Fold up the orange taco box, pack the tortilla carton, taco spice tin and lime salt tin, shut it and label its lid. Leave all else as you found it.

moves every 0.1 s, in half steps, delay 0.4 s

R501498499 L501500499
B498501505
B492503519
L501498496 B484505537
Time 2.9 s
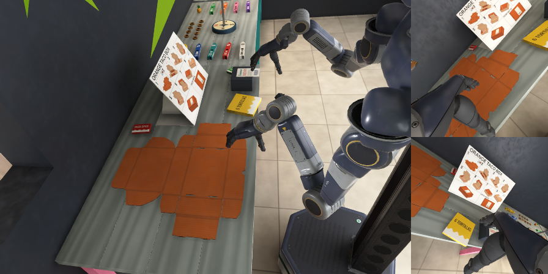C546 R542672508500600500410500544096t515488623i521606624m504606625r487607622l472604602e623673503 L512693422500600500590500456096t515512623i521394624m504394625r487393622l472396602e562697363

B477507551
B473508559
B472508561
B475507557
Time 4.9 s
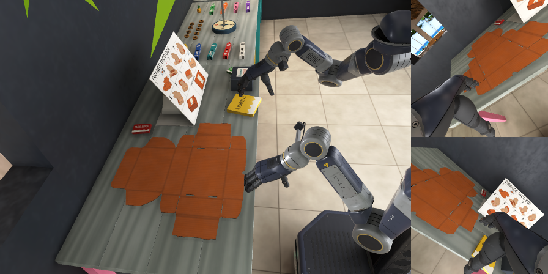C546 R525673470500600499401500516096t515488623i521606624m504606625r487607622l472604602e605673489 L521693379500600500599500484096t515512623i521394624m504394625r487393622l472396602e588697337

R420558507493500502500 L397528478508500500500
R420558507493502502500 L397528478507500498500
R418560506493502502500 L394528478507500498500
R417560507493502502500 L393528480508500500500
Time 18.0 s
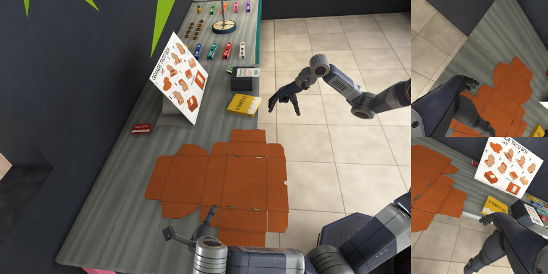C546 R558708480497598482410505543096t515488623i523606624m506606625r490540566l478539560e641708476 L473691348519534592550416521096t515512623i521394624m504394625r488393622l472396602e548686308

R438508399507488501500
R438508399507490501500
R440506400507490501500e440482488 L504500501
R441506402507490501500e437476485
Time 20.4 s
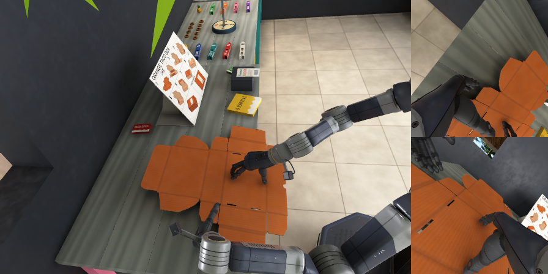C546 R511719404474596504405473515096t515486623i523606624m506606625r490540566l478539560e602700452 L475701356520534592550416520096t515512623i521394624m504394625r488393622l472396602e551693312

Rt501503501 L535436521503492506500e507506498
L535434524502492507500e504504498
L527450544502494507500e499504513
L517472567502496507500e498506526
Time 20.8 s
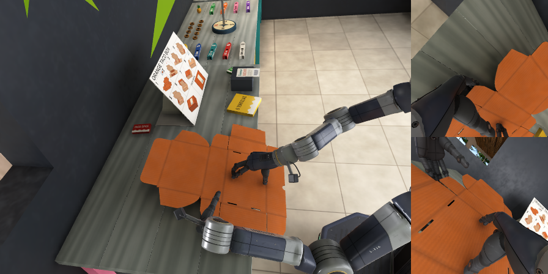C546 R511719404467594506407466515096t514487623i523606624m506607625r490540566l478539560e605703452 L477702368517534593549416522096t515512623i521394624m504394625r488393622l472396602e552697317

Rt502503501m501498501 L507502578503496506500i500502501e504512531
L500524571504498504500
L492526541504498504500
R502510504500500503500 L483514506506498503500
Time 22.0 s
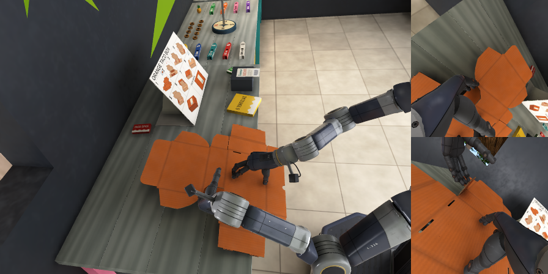C546 R512719404467594505407466515096t515487623i523606624m507606626r490540566l478539560e605703452 L476689378505528596555419521096t515512623i521395624m504393625r487393622l472395602e552698320

Rm499499500 L434542485506498503500
L439542490506500500500
L457534514507500501500
Rm500497501 L479524543510500504500
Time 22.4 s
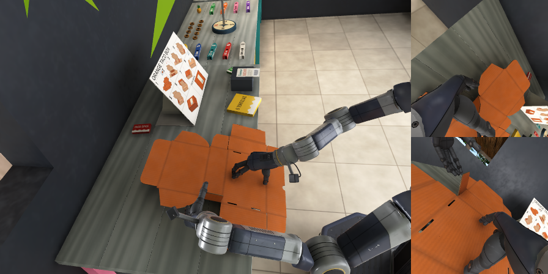C546 R512719404466594505407466515096t515487622i523606624m507607625r490540566l478539560e605703452 L465690367506522597555418516096t515512623i521395625m504393625r487393622l472395602e548692318

Rm500497501 L500516568512502505500
R497512506500502500500 L511510576514504505500
R495516506497502489500 L513504553510504510500
R493520507495502476500 L514500524506504514500
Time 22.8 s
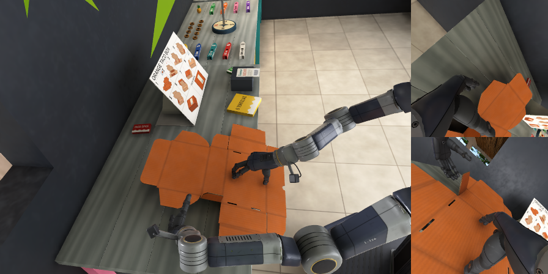C546 R512719403467594506407466514096t515488622i523606624m506607625r490540566l478539560e605703452 L452699366506517598556418511096t515512623i521395625m504393625r487393622l472395602e543682321

R492524506495502470500m499496501 L513498509505506515500e513524495
R492528506496502469500 L513496509505508515500e513518495
R493532507495500468500t504504501 L513496509506508517500e511518500
R496534507493500469500 L513496509505506515500
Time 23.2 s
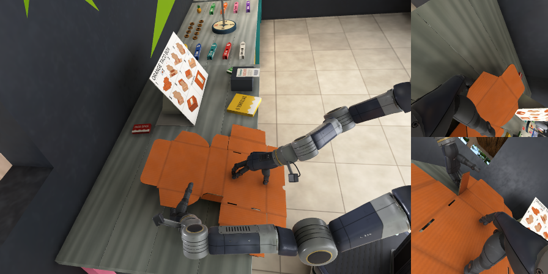C546 R512719404470595505406470515096t515488622i523606624m507607625r490540566l478539560e604702452 L453701380508508599560420502096t515512623i521395625m504393625r487393622l472395602e544687327

R499532507496502480500 L509498505502504510500i501499500
R503530506498502490500m501495502
L502498504
Li501502501
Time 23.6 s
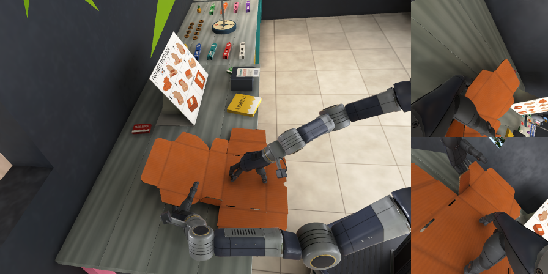C546 R510720404492600501401492515096t515488622i523606624m506607625r490540566l478539560e597695449 L456701381513505599570428495096t515512623i521394624m504393625r487393622l472395602e547692326

Rt501503500
Rm500497503 Li501503501
hold
L513494501500502508500i501504501
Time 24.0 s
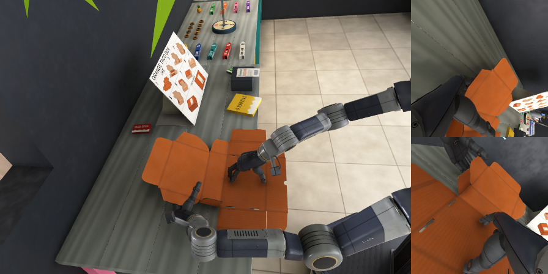C546 R510720404498600500401498515096t517489623i523606624m506606624r490540566l478539560e595693448 L457700382514505599572431493096t515512623i521392623m504393625r487393622l472395602e548693327

Rm501497503 L537488499501506523500
L557486498503510532500
Rt500503501 L565486498501510534500i500505502
L566492496500510535500i500506503
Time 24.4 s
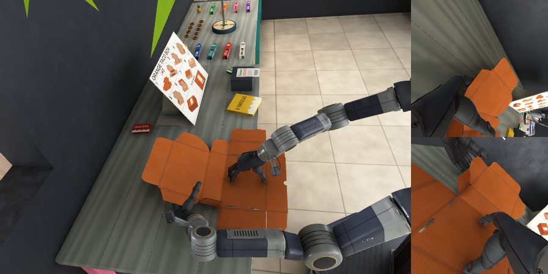C546 R510720404498600501401498515096t516489622i523606624m506606625r490540566l478539560e595693448 L457700382514505599572431493096t515512623i521392623m504393625r487393622l472395602e548693327

L569502496500508535500i499506502
R507532504m501499502 L568510497497506535500
Rt499504501 L561518499496506534500
L552526502493506534500i499500500
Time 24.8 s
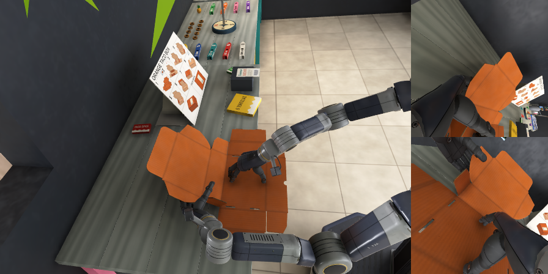C546 R510720404497600501401497516096t517489622i523606624m506606626r490540566l478539560e595693448 L468697381518508598585448489096t515512623i522392623m504393625r487393622l472395602e557705325

Rt499503500 L544530505493506534500i499498499
L534532507491504533500i499497499
Rm501499501 L524532509490504534500i500497499
Rt498503500m501499501 L516530512490502534500i500497499
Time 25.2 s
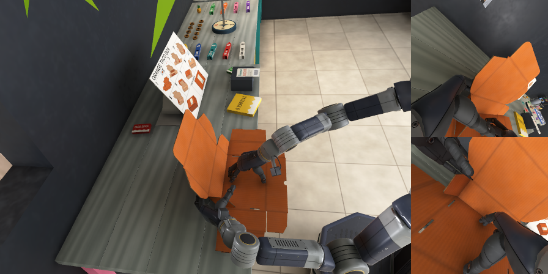C546 R510720404497600501401497516096t517489623i523606624m506605626r490540566l478539560e595693448 L483699380519515597595473486096t515512623i521399626m504393625r487393622l472395602e570716326

L510530515488500533500i500498499
L505532515487498534500
L501538520486496536500
L498538517487494532500
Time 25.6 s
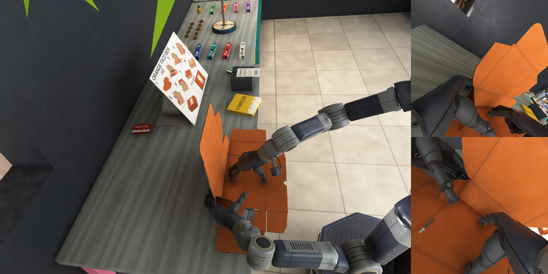C546 R510720404497600501401497516096t516489622i523606624m506606626r490540566l478539560e595693448 L490706380516527595599499484096t515512623i521396625m504393625r487393622l472395602e581721327

Rt498503501m501499502 L498536514491496522500
L499536510493500513500
L499536510495502512500i501500500
Rt498503500 L499536510495502509500t494497501
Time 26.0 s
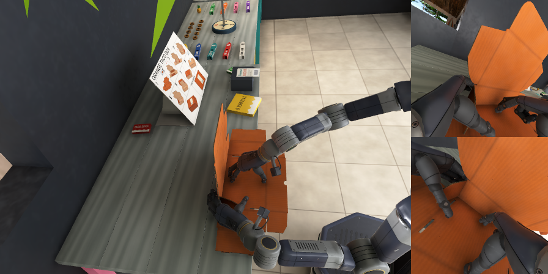C546 R510720404497600500401497516096t516489622i523606624m506606625r490540566l478539560e595693448 L491713383505539592596524485096t516513623i520395624m504393625r487393622l472395602e587724329

L500532511t490497501
Rm502498501 Lt484498501
Lt481498500
Lt479499500i501501501
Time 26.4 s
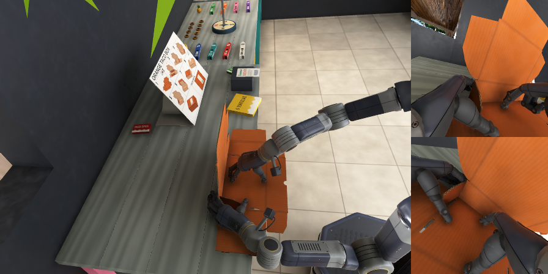C546 R510720404497600500401497516096t516490622i523606624m506607625r490540566l478539560e595693448 L491717383497543590592536485096t525514623i520394624m504393625r487393622l472395602e590725330

Rt497502501 Lt477499500
Rm502497502 Lt475498500i501502501
Lt474499499
Rm502497502 Lt473499499
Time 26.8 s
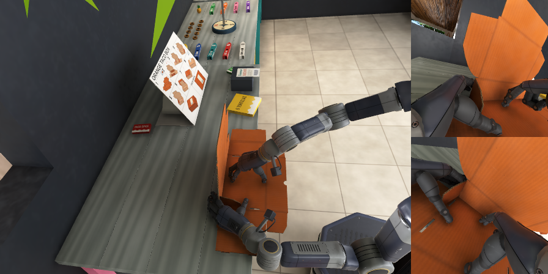C546 R510720404498600500401498516096t516490622i523606624m506608625r490540566l478539560e595693448 L491718382498544590592537485096t530512623i521393624m504393625r487393622l472395602e590725330

Lt471499498i501504502
Lt470499498i501505502
Lt469498498
Li501505502
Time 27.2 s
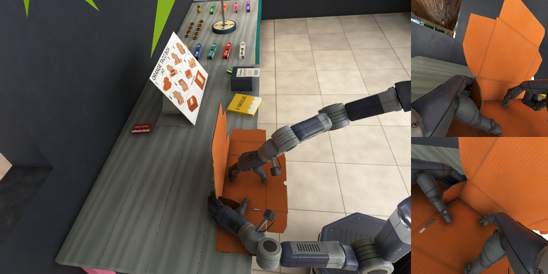C546 R510720404498600500401498516096t516490623i523606624m506607625r490540566l478539560e595693448 L491718383498543590592535485096t529512623i521392623m504393625r487393622l472395602e589725330

Lt467498497
Rt497502500m502496502 Lt465497496
Lt464497496i501505502
Lt467498496
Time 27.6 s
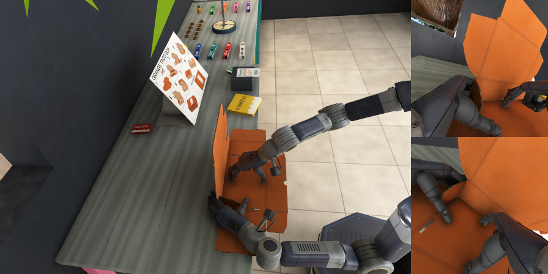C546 R510720404498600500401498516096t516490623i523606624m506607625r490540566l478539560e595693448 L491718383498543590593535485096t528513623i521393624m504393625r487393622l472395602e589725330

Lt467498496i501505502
hold
Rt496502500
Rm501495502
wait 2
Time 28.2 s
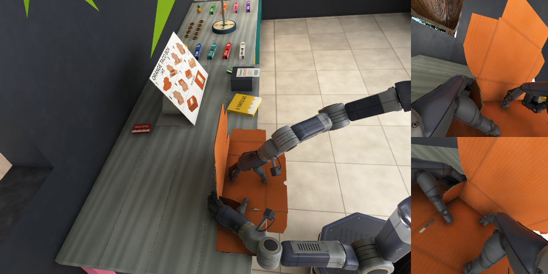C546 R510720404498600500401498516096t516490622i523606624m506607625r490540566l478539560e595693448 L491718383498543590593534486096t526513623i521395624m504393625r487393622l472395602e590725330

Lt467498495i502504501
R503530506
R509508505500498494500
R516482504499496499500t496505501i500497501m501491502e502496515 Lt466498495i502501501
R538468489499490513500t499502501i500499501 Lt467498495
R564466472501482528500t502500502i500497501m500497499 Lt468498496i501501500
R582476459501478534500t503498501m499502498
R583480454501476534500t502500500i501498500 Lt470497497
R579490459501478537500t501500500e570552519 Li501502501
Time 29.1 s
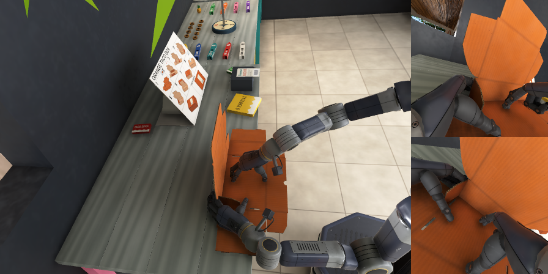C546 R512719404498600500401498515096t512492623i523605624m507603627r490540566l478539560e595693449 L490718383499543590593534485096t527514622i521396625m504393625r487393622l472395602e589725330

R572504466500482538500 L502526510496500510500t471498497i500503501
R557536479499488540500 Lt471498497
R538564492497496541500 Lt473498498i500503501
R506556497497498530500 Li501504501
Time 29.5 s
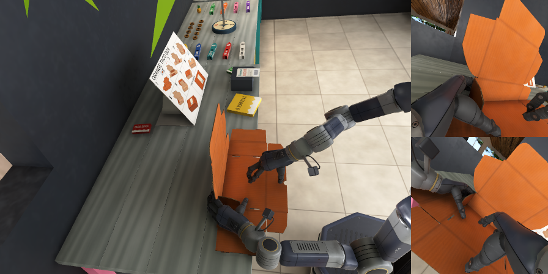C546 R527712396473596499404473500093t514492624i523599626m506601625r490540566l478539560e607704454 L490718383499543590593534485096t527514622i522396624m504393625r487393622l472395602e589725330

R473534502498498517500e528510496 Lt475498499i501505502
R461500510e476488511 Lt475498498i501506502
R465464508t500501500i500505498m500499500e452478516 Lt476498499
R472444507e441472516 Li500506501
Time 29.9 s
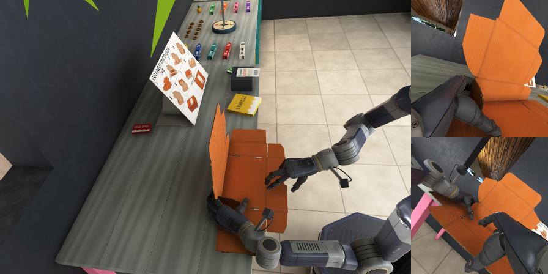C546 R538719391445583495417445492092t515492624i524597627m506602625r490540566l478539560e633719454 L490718383499543590593534485096t527514622i521397625m504393625r487393622l472395602e589725330

R473436508t500504501m500498500e438466516
R461438510501500493500i500502498 Lt475498499i499505501
R448444509501500484500m500497500 Li499506502
R438460511502500480500i500502498 Li499507502
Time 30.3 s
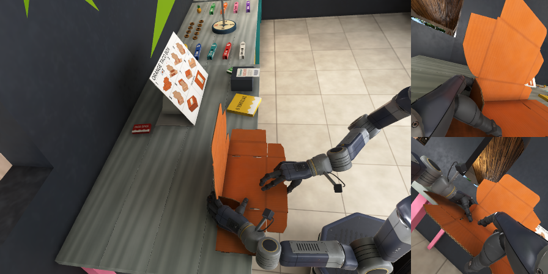C546 R532719391439579494421439492095t515490623i524597627m506601625r490540566l478539560e631718455 L490718383498543590593535485096t529514622i522398625m504393625r487393622l472395602e589725330

R432476511503500479500i500504498m500497500 Li500508502
R432492511502500480500 Lt475498499i500506502
R440504512499502483500t500509502i501508498 Li500507502
R461504521494502486500t500521504i500503499m500494500r500500499l501500498 Li500506501
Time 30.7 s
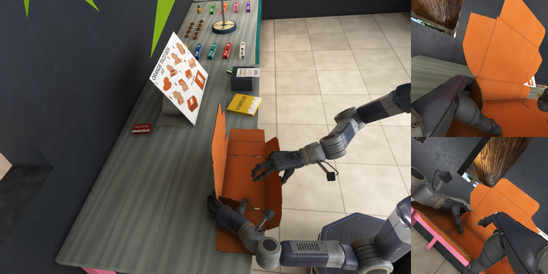C546 R524706393444583494418444492096t515486622i523596627m506599625r490540566l478539560e616709458 L490718383498543590593535485096t529513623i521399625m504393625r487393622l472395602e589725330

R486498533487502488500t500516504i500503499m500497500r500501498l501500497e498486517 Lt475497499
R519482553478504485500r500501497e521498536 Li501506501
R548464572467506483500l500501498e541510547 Li501506502
R563476585460506479500t498507500i500499500m500498500e560524550 L505522510i501506502
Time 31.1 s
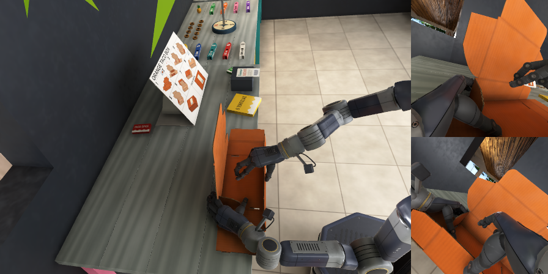C546 R511704394457590496410457491096t515485622i523597627m506596625r490540566l478539560e602697457 L490718383498543590593535486096t529514622i520398625m504393625r487393622l472395602e590725330

R563500591458504477500t498506500
R560518594458504477500t499505500i500498501m500497500 Lt475497499i500506501
R559528595458506475500t500495499i501501499m500503500r500499504l500499503 Lt476497499
R559532595458506475500i501498499 Li500504501
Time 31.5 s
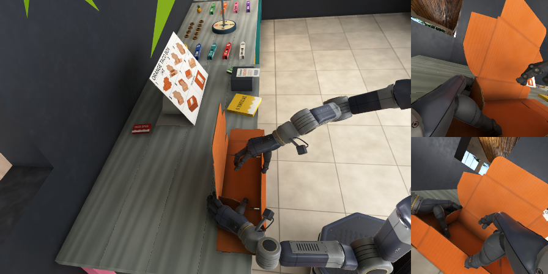C546 R514700404468593481406467500083t517499626i523600626m506593625r490541563l479539557e606697464 L490719383498543590593535485096t530513623i521401626m504393625r487393622l472395602e590725330

R556534596458506477500t500495499i500500499e572530507
R533534591471504484500 Lt477498499
R503536582i500498499
R472530559t500511501i500496501m500495500r500500498l501500499 Lt478498499
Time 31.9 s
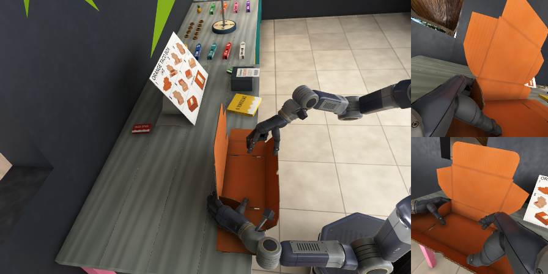C546 R528702423482586453402486512076t515504626i523599626m506591625r490541563l478540557e623705470 L490718383498543590593535486096t529513623i521402626m504393625r487393622l472395602e590725330

R449518534t500499500i500498500m500501500r500501500l501500500
R436510504 Lt480499499i501505501
R433504476i500500499m500503500r500500501
R443500450t500498499 Lt482499499i501505501
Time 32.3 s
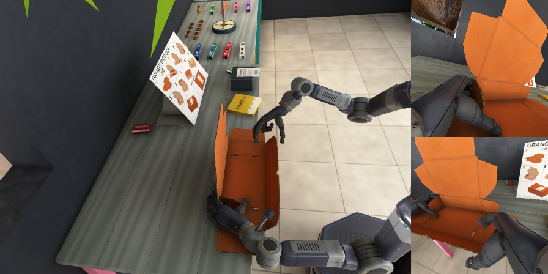C546 R535709442489576436401500516082t515499625i523597626m506594625r490540566l478539560e634710472 L490718383498543590593535486096t529513623i520400626m504393625r487393622l472395602e590725330

R462500432e466490487 Lt483499499
R479500423t502502500e478498485
R491500421e485504481 Lt483500500
R496500434t505502501 Lt484500500i500504501
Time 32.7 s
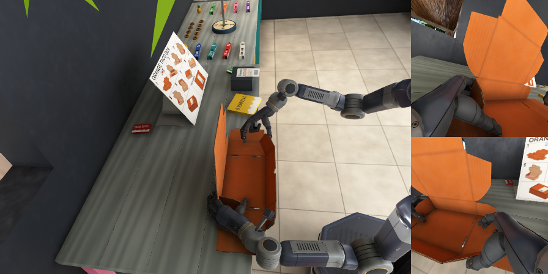C546 R522712444490576436401500516082t515498624i524595626m506595625r490541566l479539559e625704473 L490719383498543590592535485096t530513622i521401626m504393625r487393622l472395602e590725330

R500500456t503501501
R503484491 Lt484500499
R505464527 Li499504501
R506448555t501500500
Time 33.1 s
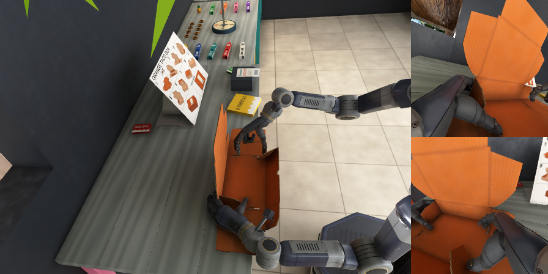C546 R516712429490577437401500516082t513498624i524595625m506595625r490540566l479539560e618703469 L490719383498543590592535485096t532513622i521402626m504393625r487393622l472395602e590725330

R508442570 Lt483501500i499505501
R507446586t499499499 Li500505501
R505456592e503466535
R504474564
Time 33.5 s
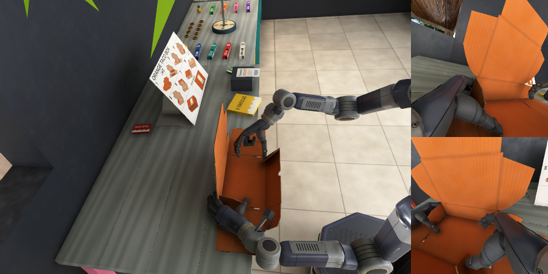C546 R516708426490577437401500517080t516499625i524595625m506595625r490540566l479539560e617702469 L490719383498544590592536485096t533513622i521402626m504393625r487393622l472395602e590725330

R502492524t499500500 Lt484501499
hold
hold
Lt483502499
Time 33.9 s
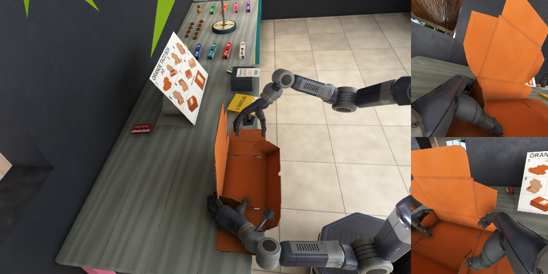C546 R517696444489577437401500516081t516499624i524595625m506595625r490540566l479539560e617695476 L490719383498544590592536485096t532513622i521403626m504393625r487393622l472395602e590725330

hold
R495504506t500497500i500502500m500502500
R484514520
R474520531t500496500i500505500m500505500
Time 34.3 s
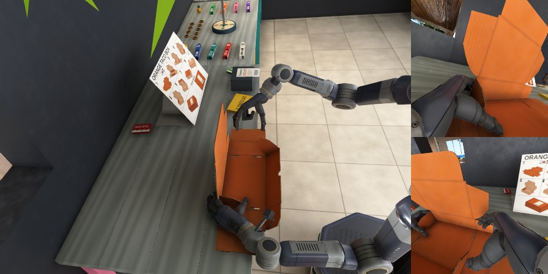C546 R517695447490577437401500516081t515499624i524595625m506595625r490540566l479539560e617694477 L490719383498544590592536485096t533513622i521403626m504393625r487393622l472395602e590725330

R470522535
R466524534t500496500i500504500m500505500 Lt483502499
R457528526
R457536517t500496499i500503500m500504500
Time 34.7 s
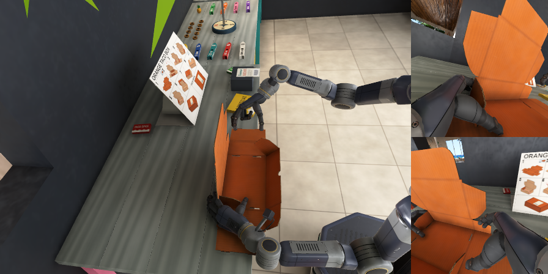C546 R515697450490577437401500516086t515496624i524597625m506597625r490540566l479539560e616694477 L490719383498543590592536485096t533513622i521403626m504393625r487393622l472395602e590725330

R476554505 Li501503501
R504560496t500497499i500503499m500503500
R538544489e541542500 Lt483503499
R560522479m500502500e557548506 Li500505501
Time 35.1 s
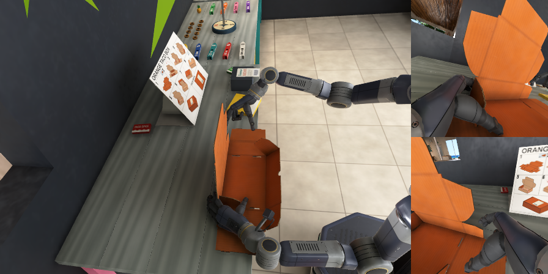C546 R506703456490577436401500516096t515491624i524602625m506602625r490540566l479539560e611690476 L490719383498544590592536485096t533513622i521403626m504393625r487393622l472395602e590725330

R565504465e557546501
R552494450i500503499 Li500504501
R520486434 Li500503501
R493486425i501503499
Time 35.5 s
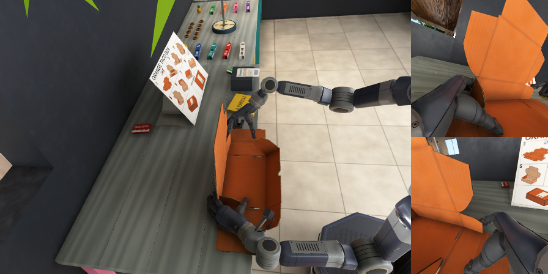C546 R509714454489577437401500517096t515489623i524603625m506606625r490540566l479539560e613695473 L490719383498543590592536485096t533513622i521402626m504393625r487393622l472395602e590725330

R480490421 Li500501500
R477494422 Li500501500
R476494420i503500500 Li500500499
R478496433t501500500e473492485 Li500501500
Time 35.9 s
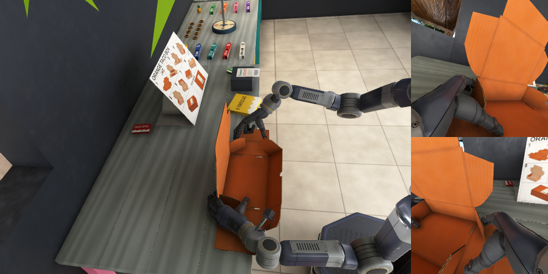C546 R517712443489577437401500517096t515488623i522607624m506606625r490540566l479539560e622703472 L490719384498544590592536485096t533514622i521403627m504393625r487393622l472395602e590725330

R486498457t502500500e483492492 Li500501500
R495492485e491494497
R505472513i499499500e497490509 Li500503501
R514452541m501500500e502484521 Li501504501
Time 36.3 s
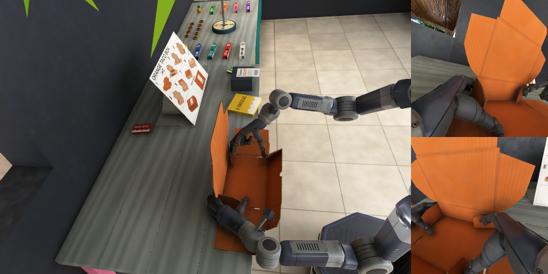C546 R512711426490577437401500516096t514488623i524606624m506606625r490540566l479539560e616702468 L490719384498544590592535485096t534514622i520401626m504393625r487393622l472395602e590725330

R519440562e507478531
R527438571t499502501i500498501m500498500e511476535 Li501505501
R531444578e517478535 Li501505502
R529458568500500500500
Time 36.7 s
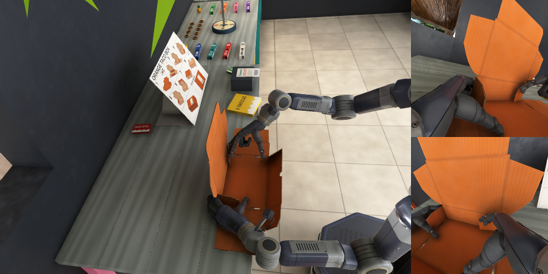C546 R512707424490577437401500517096t516488623i524606624m506606625r490540566l479539560e613700468 L490719384498544590592535485096t534514622i520400625m504393625r487393622l472395602e590725330

R517478538 Lt482502500i501506502
Li500507501
Lt478501500
Lt479501499i500504500
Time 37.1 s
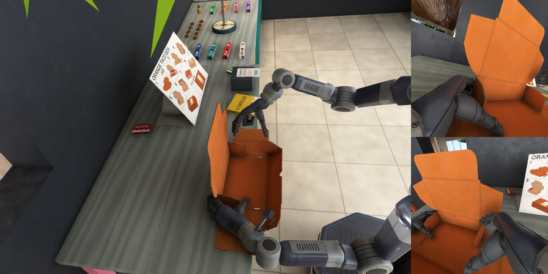C546 R517694441489577437401500517096t515490624i524604625m507604625r490540566l479539560e616696475 L490719384498544590592535485096t534514621i521400626m504393625r487393622l472395602e590725330

Lt480501499i500501500
hold
hold
Lt480503499
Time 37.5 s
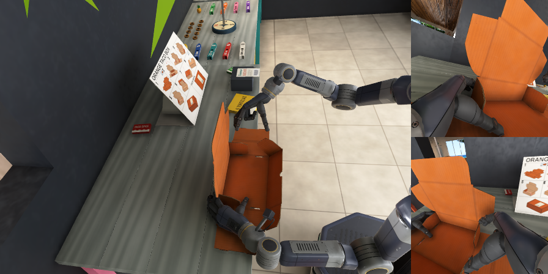C546 R519693443489577437401500517096t515490624i524604625m506604625r490540566l479539560e617695477 L490719383498543590592536485096t533514622i521404626m504393625r487393622l472395602e590725330

Li501504501
Li502505502
Lt480503498
Lt479503498i501506501
